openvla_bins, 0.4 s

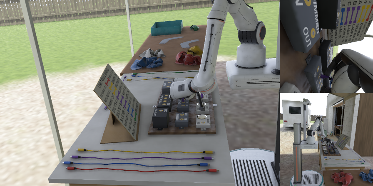R 236 24 1608, 28 19 94, -96 0 29, 0, tips 24 53 153, 26 80 155, 9 62 96, -14 57 86, -30 57 78. Base. Camera 687, -11 -93 -36

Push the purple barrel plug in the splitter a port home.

129 129 127 128 128 128 0 128 128 128 128 128 128 128 128 125 128 129 125 127 129 125 128 128 128
